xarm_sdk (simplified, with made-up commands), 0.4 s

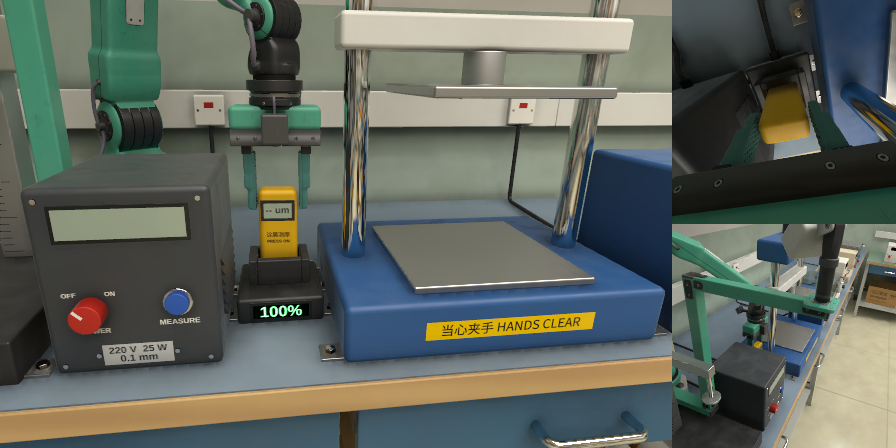R 246 -247 144, 0 0 -100, 100 -5 0, 55. Camera 240 -832 299, 14 94 -31, 99 -14 1
arm.set_servo_cartesian([246.3, -246.5, 144.3, -180.0, 0.0, 87.2])
arm.set_gripper_position(426)

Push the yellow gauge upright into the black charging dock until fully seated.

arm.set_servo_cartesian([247.0, -245.6, 151.0, -180.0, -0.1, 87.3])
arm.set_gripper_position(492)
